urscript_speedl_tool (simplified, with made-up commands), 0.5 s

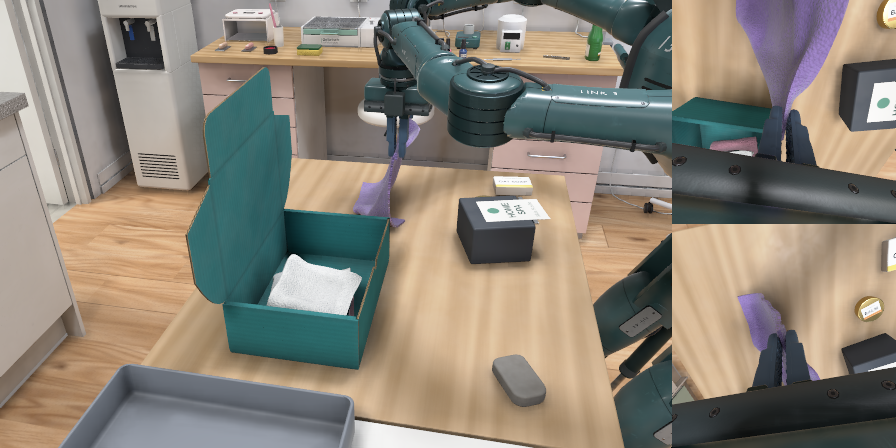R 131 423 1191, -1 100 0, 99 1 -16, 7. L 96 425 1004, -1 100 0, 96 1 -28, 7. Base. Camera 1411, -2 50 87, 100 3 0

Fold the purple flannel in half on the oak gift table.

right: speedl(in_tool([-0.065, 0.030, -0.122, 0.01, 0.00, 0.08]), a=5)
right: rq_move(237)
left: speedl(in_tool([-0.068, 0.025, -0.120, -0.01, 0.00, -0.10]), a=5)
left: rq_move(237)
set_base([0.000, 0.000, 0.000])
